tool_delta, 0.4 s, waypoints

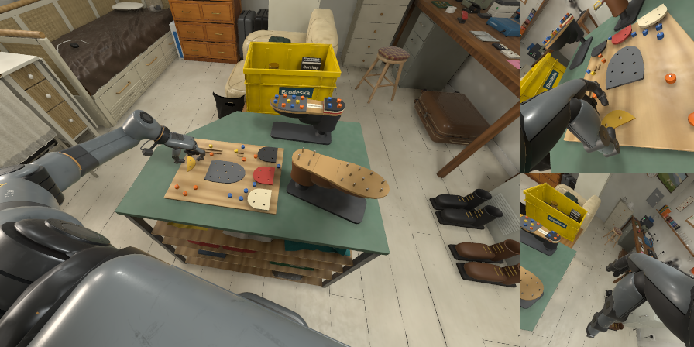R 477 83 229, 0 100 0, 36 0 93, 96, tips 17 -13 122, 29 106 123, 6 107 125, -18 107 121. L -275 604 527, 0 100 0, -95 0 -32, 26, tips 18 -17 108, 27 -76 109, 6 -44 75, -13 -40 67. Base. Head 21 53. Camera 1365, 0 79 61, 100 0 0

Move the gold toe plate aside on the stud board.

R500500500 L500500516500500500501t500500500i501500500m500500500r500500500 B500500500
